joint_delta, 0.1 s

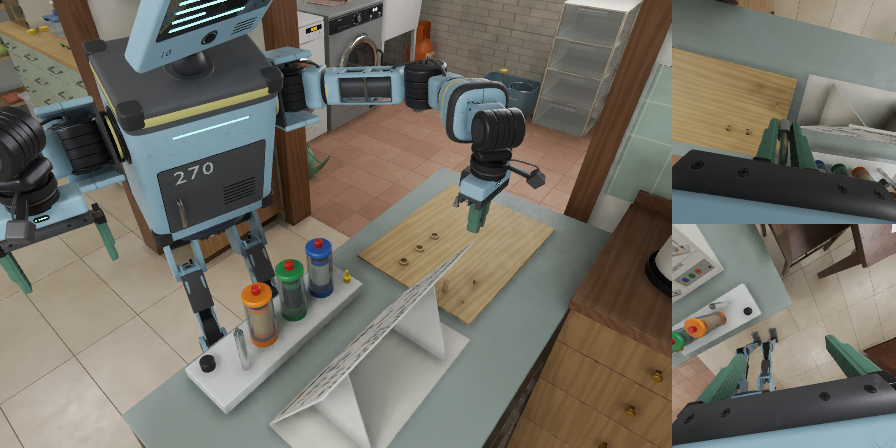R joints 131 65 -83 113 -69 111 -127, 391 -331 1184, 0 0 -100, 0 -100 0, 110. L joints 118 44 -92 70 95 -96 38, 587 358 1074, 0 0 -100, 22 -98 0, 17. Torso joints 465. Base. Camera 1023 -263 1650, -65 42 -63, 56 83 -2

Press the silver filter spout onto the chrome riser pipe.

R501499501499501501500500 L530477502537522477562491 B500500500
